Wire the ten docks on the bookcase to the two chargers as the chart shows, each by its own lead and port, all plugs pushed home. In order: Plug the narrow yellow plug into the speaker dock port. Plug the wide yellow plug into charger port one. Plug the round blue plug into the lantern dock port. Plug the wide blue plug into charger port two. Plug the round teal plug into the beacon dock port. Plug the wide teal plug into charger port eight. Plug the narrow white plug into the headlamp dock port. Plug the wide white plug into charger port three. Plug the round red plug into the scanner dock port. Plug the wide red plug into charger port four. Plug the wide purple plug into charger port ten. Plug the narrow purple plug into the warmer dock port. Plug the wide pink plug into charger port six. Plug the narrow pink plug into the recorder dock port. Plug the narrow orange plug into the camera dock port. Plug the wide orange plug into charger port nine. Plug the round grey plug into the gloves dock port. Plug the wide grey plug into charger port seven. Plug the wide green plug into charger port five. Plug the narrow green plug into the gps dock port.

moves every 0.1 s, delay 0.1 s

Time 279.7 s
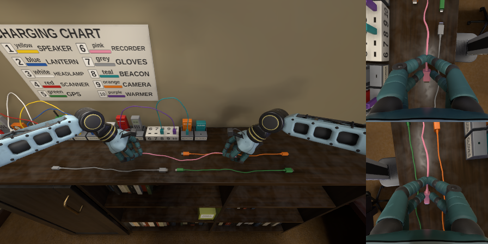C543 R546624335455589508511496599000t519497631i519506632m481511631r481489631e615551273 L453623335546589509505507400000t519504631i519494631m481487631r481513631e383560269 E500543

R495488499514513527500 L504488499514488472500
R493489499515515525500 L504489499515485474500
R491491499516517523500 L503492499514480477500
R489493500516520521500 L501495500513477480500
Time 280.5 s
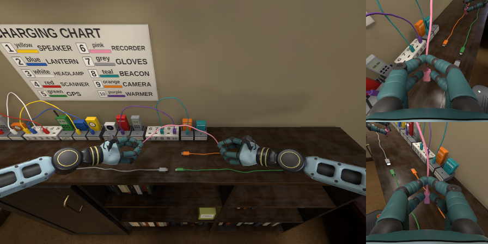C543 R538616338430541559556480581000t519497631i519506632m481511631r481489631e624560255 L456615337568542560555524420000t518504631i519494631m481487631r481513631e375562249 E500543

R477499500512527515500 L494500499508471487500e503513501
R475500500511528515500 L492500500508470487500e504518504
R474500500510528514500t500528480 L490500500508470486500
R473500499509529513500 L488500500509471486500
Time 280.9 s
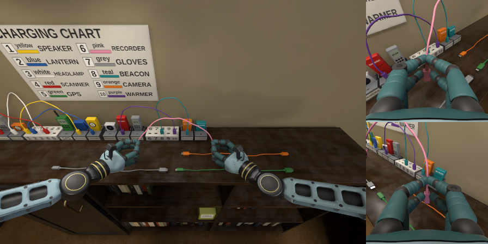C543 R531615339448518584582483555000t519497631i519506632m481511631r481489631e620570262 L453615338547525585583520448000t518504631i519494631m481487631r481513631e375566248 E500543

R474500499508529513500 L486500500510471486500i500540467
R475500499506529512500 L486500500510472486500
R479500499504526510500 L488500499509476488500
R483500498502521507500 L491500498508481491500
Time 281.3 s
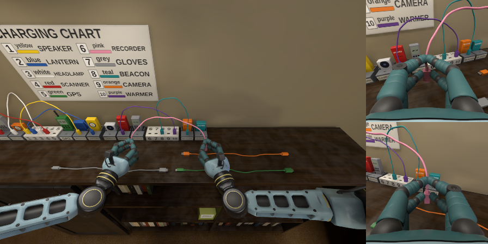C543 R522615340479503598597494521000t519497631i519506632m481511631r481489631e605587273 L447614339516508598598508483000t518504631i519494631m481487631r481513631e379575252 E500543

R490500498501513504500 L495500498505488495500
hold
R500500498500502501500
R501500499
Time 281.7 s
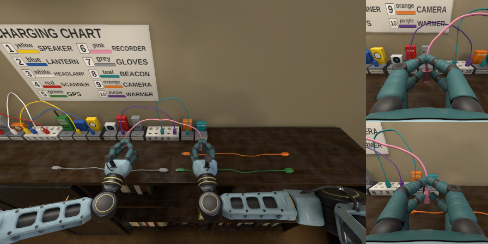C543 R518615340498501600600500502000t519497631i519506632m481511631r481489631e593595277 L444614339500501600600500500000t518504631i519494631m481487631r481513631e383581255 E500543

L501500499
hold
hold
B500506500
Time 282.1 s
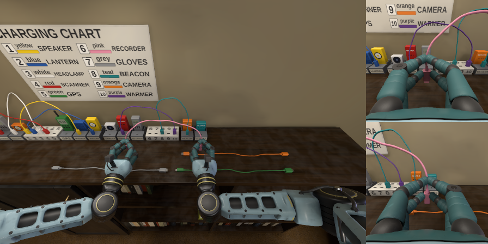C543 R518615340498501600600500502000t519497631i519506632m481511631r481489631e593596277 L444615339499501600600500501000t518503631i519494631m481487631r481513631e383581255 E500543

B500518501
B500531501
B500541501
B500549501
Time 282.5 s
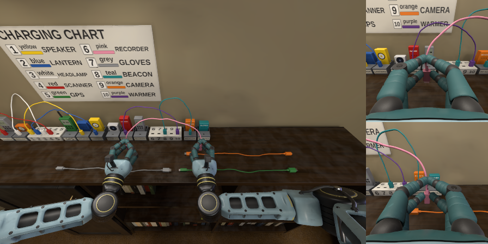C543 R517615340498501600600501502000t519497631i519506632m481511631r481489631e590596277 L443614339499501600600501501000t518503631i519494632m481487631r481513631e380581255 E500543

B500553502
B500554502
B500550501
B500543501
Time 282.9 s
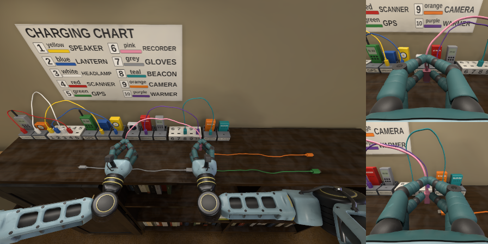C543 R518615340498501600600500502000t519497631i519506632m481511631r481489631e594596277 L445615339499501600600500501000t518503631i519494632m481487631r481513631e383581255 E500543

B500534501
B500522501
B500509500
hold
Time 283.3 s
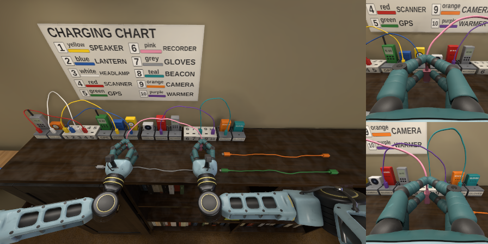C543 R519615340498501600600500502000t519497631i519506632m481511631r481489631e595595276 L445615339499501600600500501000t518503631i519494632m481487631r481513631e385582255 E500543

hold
hold
L497500499
hold
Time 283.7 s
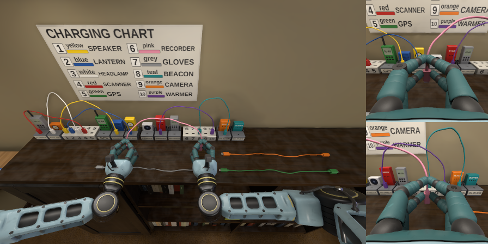C543 R518615340498501600600501502000t519497631i519506632m481511631r481489631e592596277 L444614339499501600600501501000t518503631i519494632m481487631r481513631e381581255 E500543

hold
hold
Rr500539471
hold
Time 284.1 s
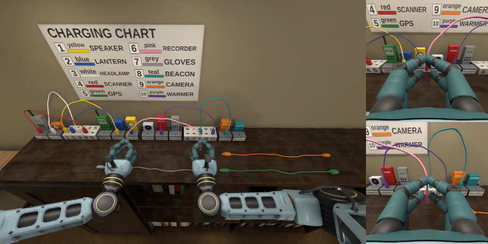C543 R518615340498501600600500502000t519497631i519506632m481511631r481489631e593596277 L444615339499501600600500501000t518503631i519494632m481487631r481513631e383581255 E500543

hold
hold
R487501504 L504501501
R473504510501500500500 L507502502501501500500
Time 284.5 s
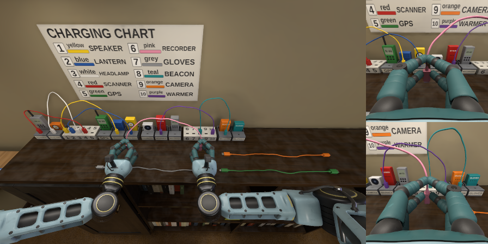C543 R518615340498501600600500502000t519497631i519506632m481511631r481489631e593596277 L444615339499501600600500501000t518503631i519494632m481487631r481513631e383581255 E500543

R455506516502501499500e453513515 L507502502
R443508522503501499500e441512516
R440508530e436507516
R447508538502500499500e440501512
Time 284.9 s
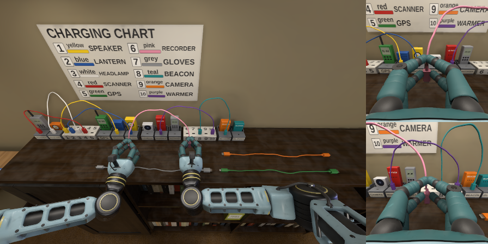C543 R504617346500498600600499500000t519497631i519506632m481511631r481489631e578600281 L446615340500500600600500500000t518503631i519494632m481487631r481513631e384583256 E500543

R467506545e455494511
R486504547e471490510
R499502540
R502501528
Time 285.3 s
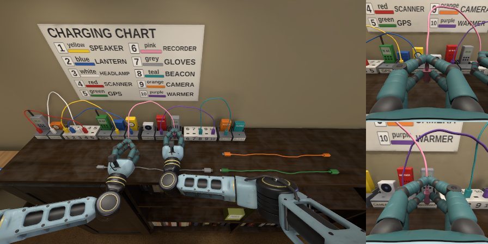C543 R490620362500496600600498499000t519497631i519506632m481511631r481489631e560599285 L447615340500500600600500500000t518503631i519494632m481487631r481513631e385583256 E500543

R502500514
hold
hold
hold
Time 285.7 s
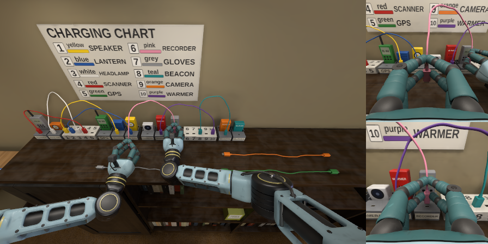C543 R490620369500496600600498500000t519497631i519506632m481511631r481489631e557597286 L446615340500500600600500500000t518503631i519494632m481487631r481513631e384583256 E500543

hold
hold
hold
R502499499 L502499499
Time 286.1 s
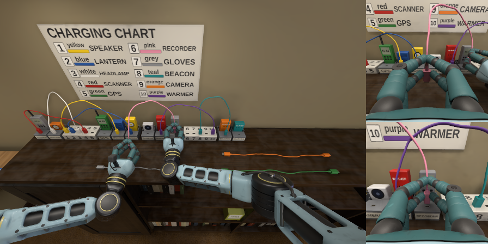C543 R490620369500497600600498500000t519497631i519506632m481511631r481489631e557597286 L446615340500500600600500500000t518503631i519494632m481487631r481513631e384583256 E500543

hold
hold
R502499499
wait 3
R501502500
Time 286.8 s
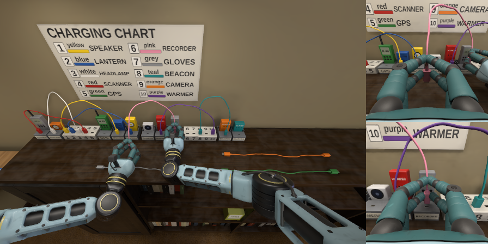C543 R490620369500497600600498500000t519497631i519506632m481511631r481489631e558597286 L447615340500500600600500500000t518503631i519494632m481487631r481513631e384583256 E500543

R501504500
R501505500
R501504499
R501503499
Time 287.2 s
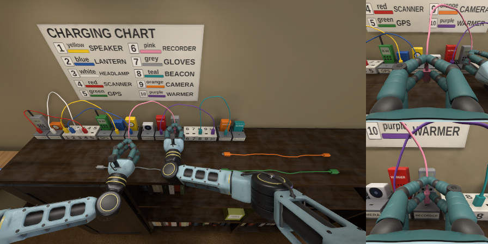C543 R491622370500497600600498500000t519497631i519506632m481511631r481489631e557598286 L447615340500500600600500500000t518503631i519494632m481487631r481513631e384583256 E500543

R500503499
R501504499
R501505499
R501507500
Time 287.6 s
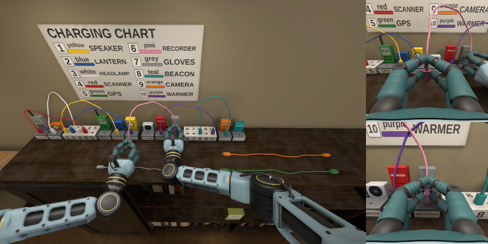C543 R490623370500496600600499500000t519497631i519506632m481511631r481489631e556598286 L447615340500500600600500500000t518503631i519494632m481487631r481513631e384583256 E500543

R501508501
R501509501
R502510501
hold
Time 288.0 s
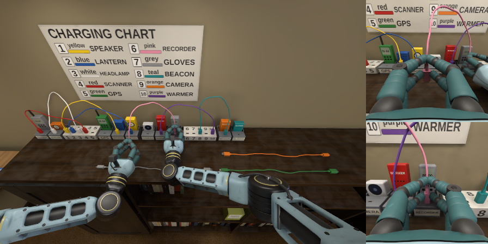C543 R490625371500496600600498500000t519497631i519506632m481511631r481489631e555598286 L447615341500500600600500500000t518503631i519494632m481487631r481513631e384583257 E500543

hold
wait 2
R502503501t500525483i500462470m500463474r500536475
R502499500t500510492i500479485m500478487r500522488
R501499499t500493499i500502497m500498498r500502498
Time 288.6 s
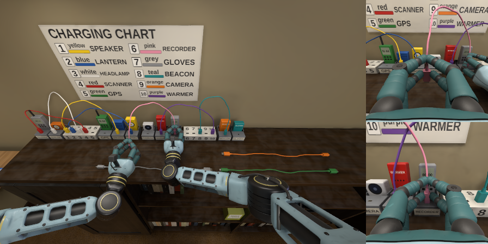C543 R490625371499496600600499500000t519497631i519506632m481511631r481489631e555599286 L447615341500500600600500500000t518503631i519494632m481487631r481513631e384583257 E500543

R501499499t500486500i500511499m500506500r500494500
R502499499r500493500
Rm500505500r500494501
Rm500502500
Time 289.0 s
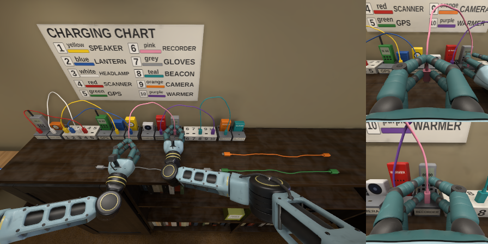C543 R490624370499497600600498500011t519486631i519513631m481516631r481485631e556599285 L447615340500500600600500500000t518503631i519494632m481487631r481513631e384583256 E500543

R501499497r500499500
R501499493r500501500e501498501
R501500486r500501500e505500500 L504500499
R502499471e511504497 L516501502
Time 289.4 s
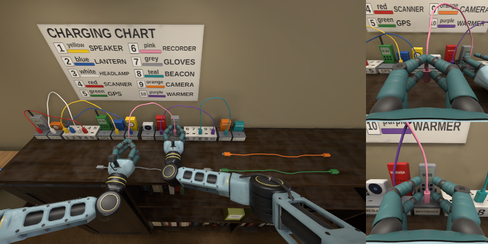C543 R490624369500497600600498500018t519483631i519517631m481518631r481482631e556599285 L447615340500500600600500500000t518503631i519494632m481487631r481513631e384583256 E500543

R505497458e519508493 L531502505501500499500
R524493456e536507492 L550502509
R546491462499501501500e553501491 L565503511
R564489472e565494489 L573504512501500500500
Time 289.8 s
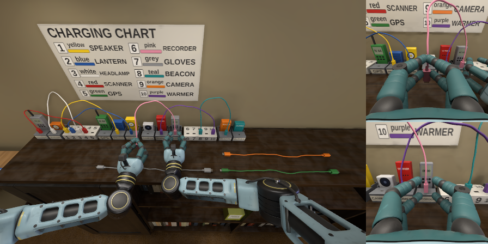C543 R493623356499497600600498501018t519483631i519517631m481518631r481483631e564601284 L456616342500499600600499500000t518503631i519494632m481487631r481513631e391589261 E500543

R572489478499501501500e568487485 L576504513
R574489482e568482481 L575505512
R573489482500501500500e565476477 L573504513501501499500
R573489483500501500500e562472472 L569505519
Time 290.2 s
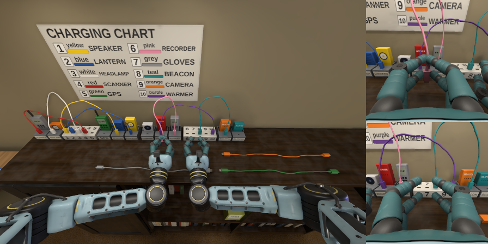C543 R516620347499500600600499501018t519483631i519517631m481518631r481483631e588597278 L482618348500498600600499500000t518503631i519494632m481487631r481513631e411601272 E500543

R571488483499501500500e557468467 L561504528
R561490486e547470468 L540504539
R548492489e534475473 L519504547
R528495493 L503504542
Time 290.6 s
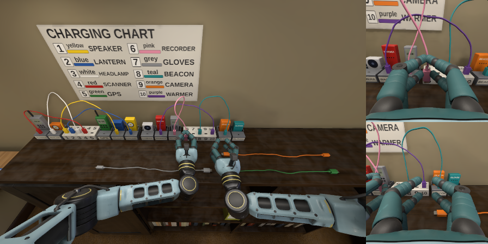C543 R542616342499501600600500501018t519483631i519517631m481518631r481483631e609586267 L504620358500496600600499500000t518503631i519494632m481487631r481513631e434604279 E500543

L497502530
L496501515
hold
hold
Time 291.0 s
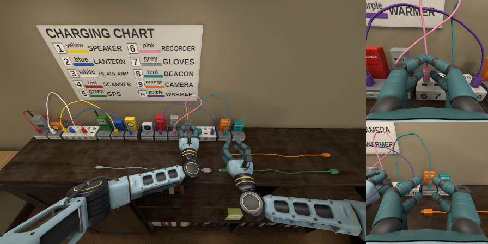C543 R549615340500501600600500500018t519483631i519517631m481518631r481483631e614582263 L506621370500496600600498500000t518503631i519494632m481487631r481513631e440601282 E500543

hold
hold
hold
hold
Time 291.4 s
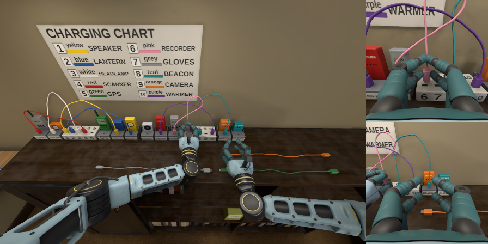C543 R549615340500501600600500500018t519483631i519517631m481518631r481483631e614582263 L506621371500497600600499500000t518503631i519494632m481487631r481513631e440601283 E500543

R498499499 L497500499
R497499499 L496500499
R497500499
hold
hold
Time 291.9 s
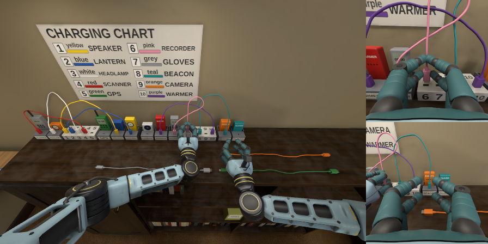C543 R549615340500501600600500500018t519483631i519517631m481518631r481483631e614582263 L505621371500497600600499499000t518503631i519494632m481487631r481513631e439601283 E500543

R499499499
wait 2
L498500497
hold
L498502497
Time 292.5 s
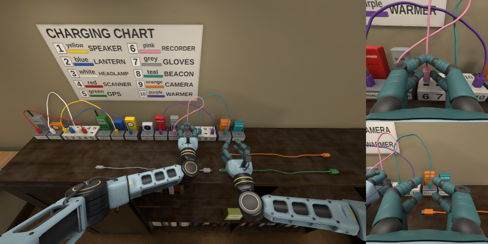C543 R549615340500501600600500500018t519483631i519517631m481518631r481483631e614582263 L505621370500497600600498499000t518503631i519494632m481487631r481513631e439601282 E500543

L499502498
L499503498
L499503499
L499504499
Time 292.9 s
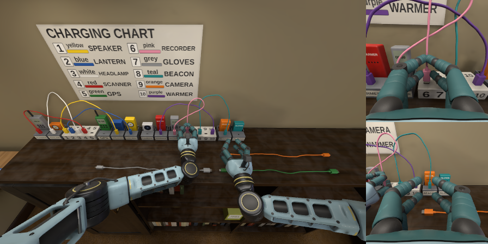C543 R549615340500501600600500500018t519483631i519517631m481518631r481483631e614582263 L505622370500497600600499500000t518503631i519494632m481487631r481513631e439602282 E500543

L499505499
L499507499
L499508500
L499509501
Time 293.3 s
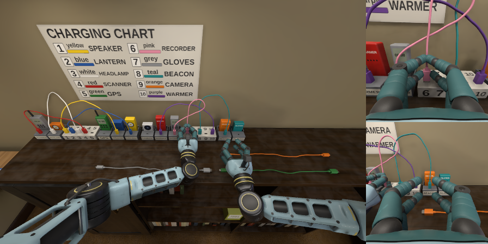C543 R549615340500501600600500500018t519483631i519517631m481518631r481483631e614582264 L505624371500496600600498500000t519503631i519494632m481486631r481513631e440602282 E500543

L498510501
hold
R499500501 L499506501
hold
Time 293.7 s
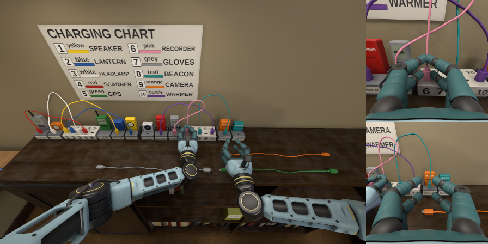C543 R549615341500501600600500500018t519483631i519517631m481518631r481483631e614582264 L505625371500496600600498500000t519503631i519494632m481487631r481513631e441603282 E500543

hold
hold
L499502499t500473482i500540468m500539473r500461473
L499499498t500483488i500529479m500530482r500470482
L499499498t500500497i500507494m500512495r500489495
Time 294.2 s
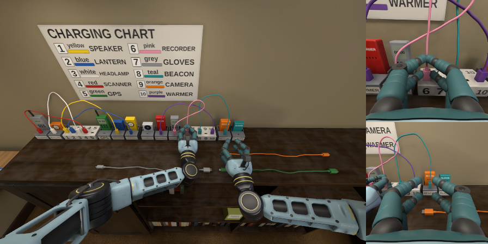C543 R549615341500501600600500500018t519483631i519517631m481518631r481483631e614582264 L505625371500496600600499500000t519503631i519494632m481486631r481513631e441603282 E500543

R499499499500499500500 L499499498t500511500i500492499m500499500r500502500
R501498497499496498500 Lt500511501i500489500m500498500r500503500
R503496495499491496500 Li500489501
R506495496498485492500 Li500494501r500501500
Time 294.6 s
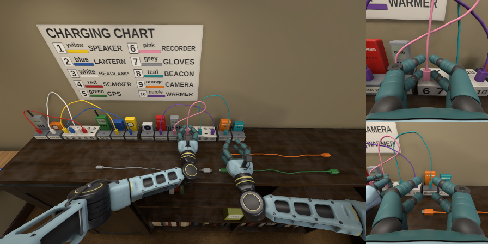C543 R549615340497502600600498503018t519483631i519517631m481518631r481483631e615581263 L505625370500497600600499499010t519513631i519488630m481484631r481516631e440603281 E500543

R509495496498481489500 L499499498e500497503
R510496497497479487500 L499499493
R510496497496479486500 L498499485
R509496498494480485500 L498499470
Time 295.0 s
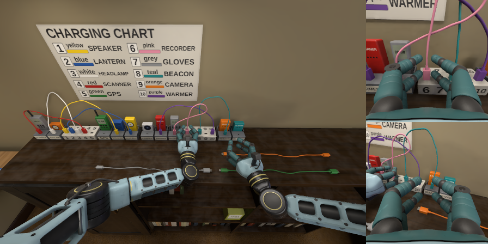C543 R551614339475507597595485526018t519483631i519517631m481518631r481483631e621572255 L505625369500497600600499500015t519515631i519484631m481483631r481516631e440602282 E500543

R509497498494480485500 L498499456
R509498498493481484500 L498498441e483512484
R510499498493481484500 L496496433501502500500e478511483
R510499499492482483500 L483493437502510502500e456502485
